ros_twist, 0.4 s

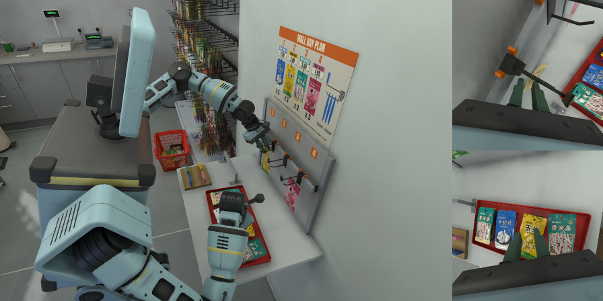R 441 -84 922, 33 33 -89, 32 -92 -22, 25. L 636 169 1030, 43 -26 -86, -89 -28 -36, 17. Base. Camera 207 -622 1674, 24 77 -59, 96 -29 0

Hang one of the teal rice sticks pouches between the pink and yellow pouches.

right_twist: {linear: {x: 0.002, y: -0.177, z: -0.118}, angular: {x: -0.63, y: 0.77, z: -0.42}}
right_gripper: {position: 0.025}
left_twist: {linear: {x: -0.029, y: 0.018, z: 0.059}, angular: {x: 0.00, y: 0.00, z: 0.00}}
left_gripper: {position: 0.017}
cmd_vel: {linear: {x: 0.000, y: 0.000}, angular: {z: 0.000}}
